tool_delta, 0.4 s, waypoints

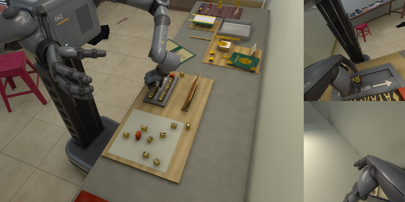R -149 327 421, 99 12 -11, -11 -4 -99, 96, tips 17 -13 122, 29 106 123, 6 107 125, -18 107 121. L -20 797 862, 15 97 19, 98 -13 -13, 19, tips 17 -24 123, 26 -74 125, 6 -44 68, -13 -41 60. Camera 849, -3 73 69, 100 5 0

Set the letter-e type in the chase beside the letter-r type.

R500500500499500500500 L480506476504504483499t500500500i499504500m500500507r500501505
